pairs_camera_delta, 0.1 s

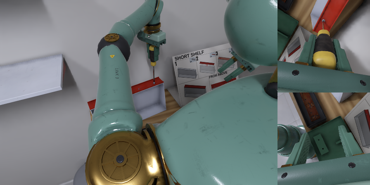R 371 -79 702, -61 61 50, -5 -66 75, 54. L 67 -166 757, 8 76 65, -66 -44 60, 29. Base. Camera 1568, -7 -75 -66

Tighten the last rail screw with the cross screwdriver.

R: position x=+0 y=+0 z=+0 | L: position x=+0 y=+6 z=+4 rotation rx=+0.7 ry=+5.3 rz=+4.5 grip=-29 | base forward=+0 left=+0 turn_left=+0.0
